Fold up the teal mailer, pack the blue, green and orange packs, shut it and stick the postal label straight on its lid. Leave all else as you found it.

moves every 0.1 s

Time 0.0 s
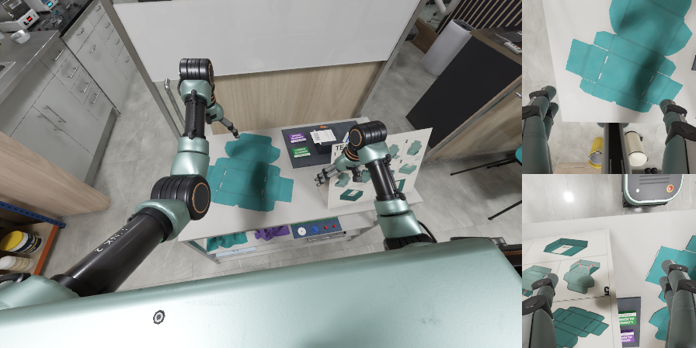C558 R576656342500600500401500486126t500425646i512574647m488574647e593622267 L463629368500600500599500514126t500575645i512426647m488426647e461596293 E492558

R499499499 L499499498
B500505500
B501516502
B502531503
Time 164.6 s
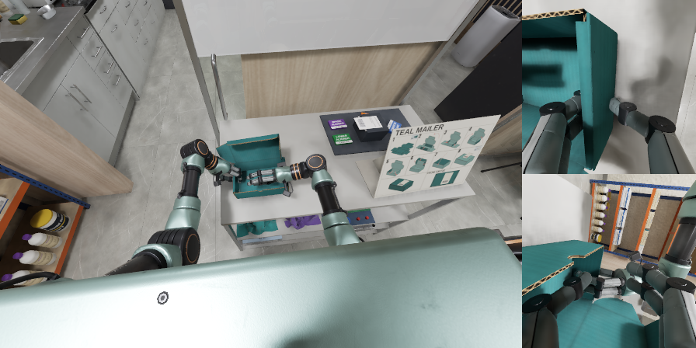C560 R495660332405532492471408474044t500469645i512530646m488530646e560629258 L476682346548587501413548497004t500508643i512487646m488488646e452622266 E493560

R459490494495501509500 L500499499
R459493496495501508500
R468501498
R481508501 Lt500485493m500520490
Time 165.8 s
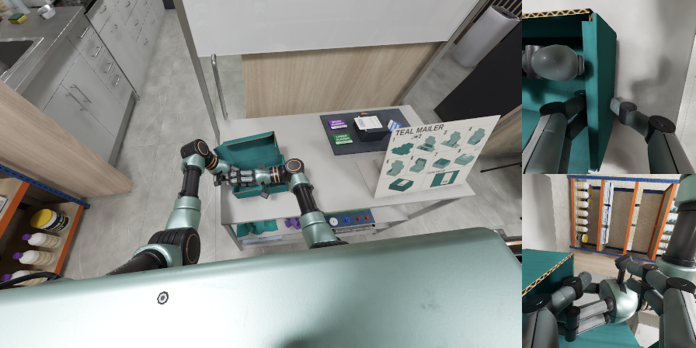C560 R477659331403521491481404481044t500469645i512530646m488530646e548628259 L477682345549587501413549497004t500509644i512487645m488488646e453622265 E493560

hold
L500498498
hold
hold
Lt500492497i500508497m500510496
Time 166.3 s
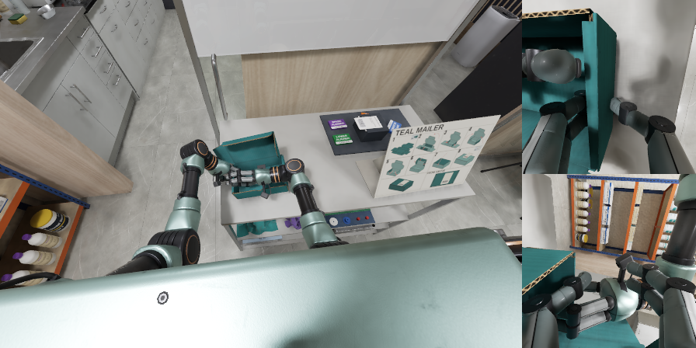C560 R477659331403521491481404481044t500469645i512530646m488530646e548628259 L476682345549587502413549497004t500509644i512487645m488488646e453622265 E493560

Lt500499500i500501500m500501500
Lt500501500i500499500m500499500
Lt500501500i500499500m500499500
Li500500499m500500499
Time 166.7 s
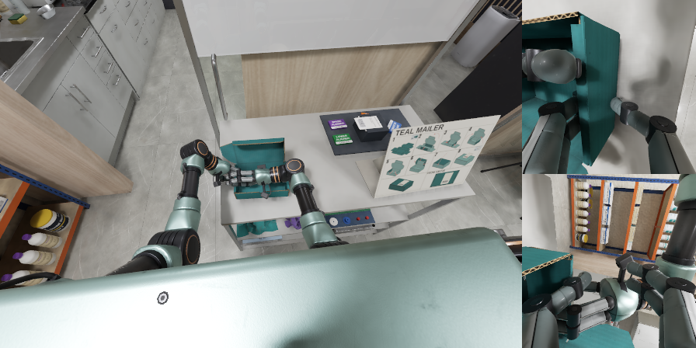C560 R477659331403521491481404481044t500469645i512530646m488530646e548628259 L477682345549587501413549497009t500511645i512485646m488485647e453622265 E493560

hold
hold
Lt500500499m500502499
Li500502499
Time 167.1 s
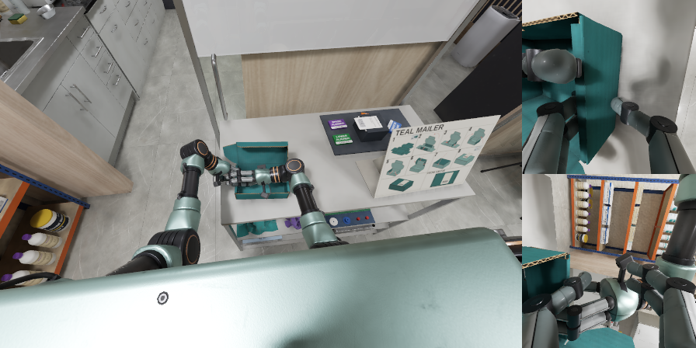C560 R477659331403521491481404481044t500469645i512530646m488530646e548628259 L477682345549587501413549497010t500511644i512484646m488485647e453622265 E493560

Lm500503499
Li500502499
Lt500499500i500502499m500503499
Li500503499
Lm500503498
Lt500498500
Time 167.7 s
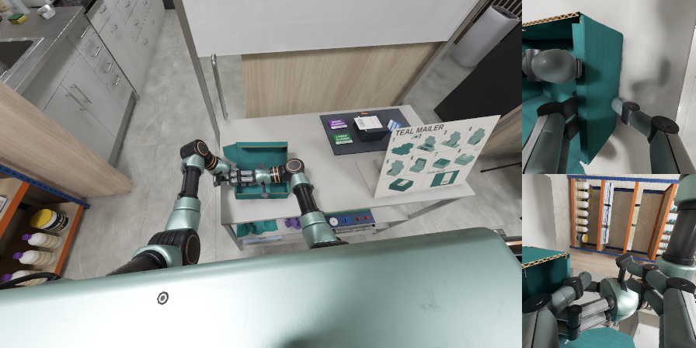C560 R477659331403521491481404481044t500469645i512530646m488530646e548628259 L477682345549587501413549497009t500512644i512485645m488486646e453622265 E493560

R499502499
R497508498 Lm500503499
R498512498500501500500
R501511499 Lt500498499
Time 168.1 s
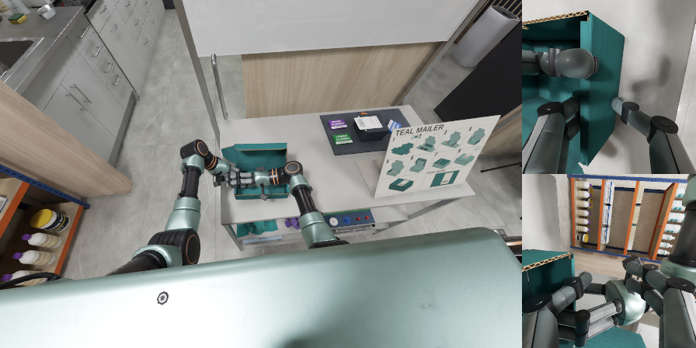C560 R476663331403521492481404481041t500471645i512530646m488530646e548628260 L476682345549587501413549497009t500512645i512485645m488486646e453622265 E493560

R504509499 Lt500497499m500504499
R505510498t500496501
R505510498t500493502
Rt500488503 Lt500496498
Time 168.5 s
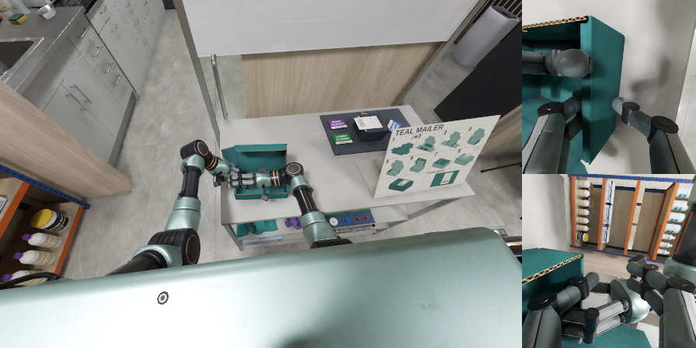C560 R477665331402521492481404480034t500479643i512530646m488530646e549628261 L477682345549587501413549497009t500513645i512486645m488487646e453622265 E493560

Rt500485503
Rt500482503 Lt500495498
Rt500481503 Lt500495498
R502507497t500479503
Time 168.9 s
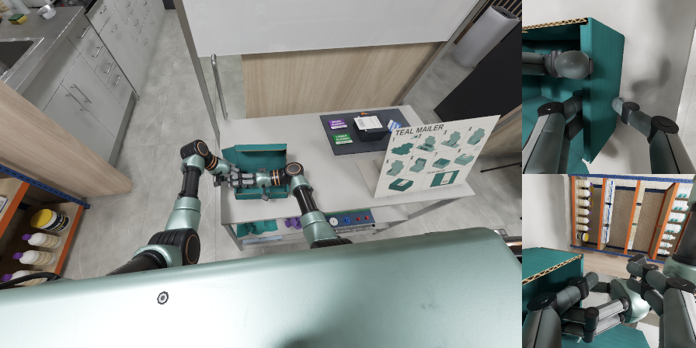C560 R478665331402521493481404480035t500478643i512530646m488530646e549628261 L477682345549587501413549497009t500512645i512486645m488487646e453622265 E493560

R502509497t500477503 Lt500494498
R503510496t500476503 Lt500498498i500498499m500499499
R502510496t500474503 Lt500499498i500497499m500498499
Rt500472503 Li500497499m500498499
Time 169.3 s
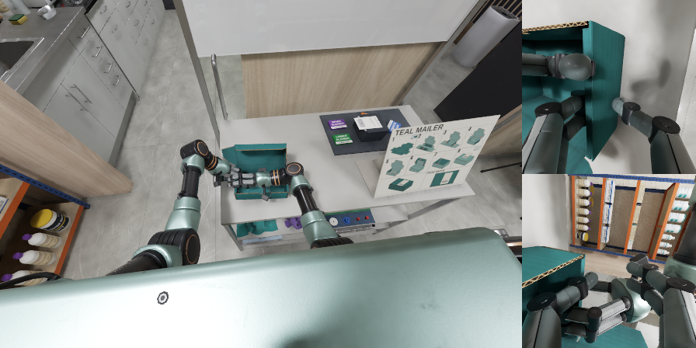C560 R478665332402520493482404480035t500477644i512530646m488530646e549628262 L476682345549587502413549497011t500513644i512484644m488485646e453622266 E493560

Rt500471502 L500499500t500500498i500498500m500498499
R502509496t500469502 Lt500500499i500500501m500498500
Rt500468502 Li500502501
Rt500467501 Lm500499501
Rt500466501 Lt500501500
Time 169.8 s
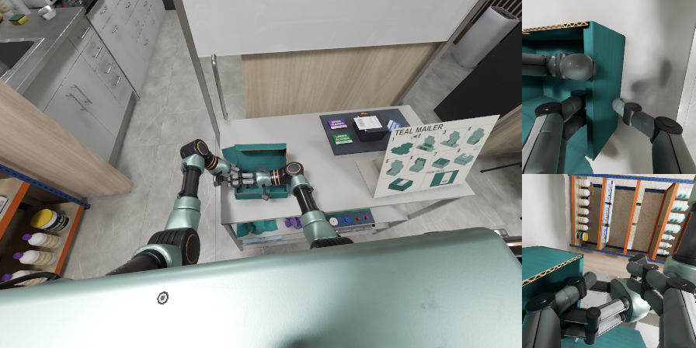C560 R478665332402520493482404479037t500475644i512530646m488530646e549628263 L476682346549587502413549497012t500513643i512484645m488483645e453622266 E493560

Rt500465501 Lt500501501
Rt500464500
Rt500463500 Lt500501501
Rt500463500
Rt500462499 Lt500502501
L499501501t500504501i500498500m500499500
Rt500462499 Lt500504501i500498501
